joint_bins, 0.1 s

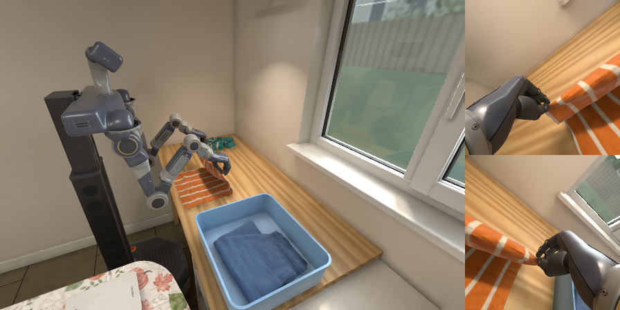R joints -4 16 4 122 -1 -93 0, 475 -191 966, 14 0 -99, 99 0 14, 0, tips 17 45 122, 23 57 125, 4 52 123, -13 51 122, -27 52 109. L joints -7 17 -11 120 -10 -94 14, 470 119 964, 14 0 -99, -99 0 -14, 0, tips 17 -41 124, 23 -52 126, 3 -45 124, -13 -47 122, -27 -49 109. Torso joints 592. Base. Camera 139 -1055 1542, 37 81 -46, 91 -41 0

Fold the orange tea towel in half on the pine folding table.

128 111 128 138 129 137 129 0 128 128 128 128 128 128 128 128 128 128 128 128 128 128 128 126 111 125 138 122 137 131 0 128 128 128 128 128 128 128 128 128 128 128 128 128 128 128 128 128 128 128
